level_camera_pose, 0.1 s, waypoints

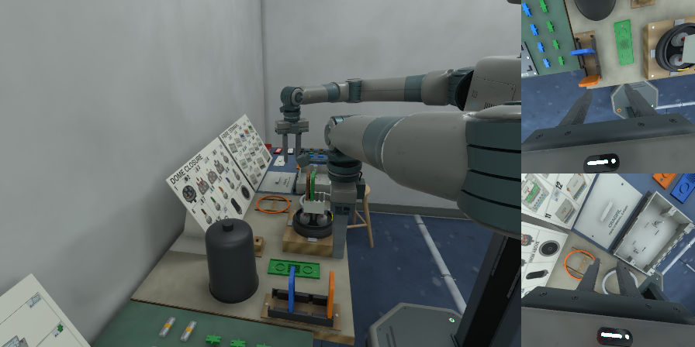R 113 433 1087, 0 100 0, 98 0 19, 39. L 163 418 522, 1 100 0, 22 0 97, 77. Base. Camera 601, -2 41 91, 100 4 0
R528608522500600500598500519039 L541604381501600500522500597077 B500500500

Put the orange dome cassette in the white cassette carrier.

R528608522500600500598500520039 L538607371500600500524500597077
